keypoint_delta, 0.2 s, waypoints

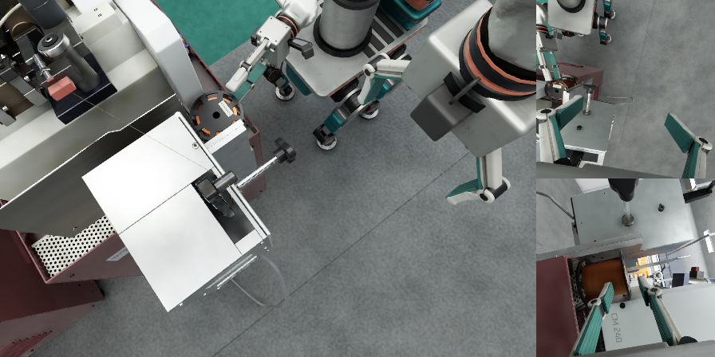R -88 720 388, -58 0 -82, 0 -100 0, 49. L 163 401 140, 0 100 0, 60 0 -80, 144. Camera 1578, -2 97 24, 100 2 0

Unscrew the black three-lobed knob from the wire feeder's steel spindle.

R495500492500481501500519500 L500500500
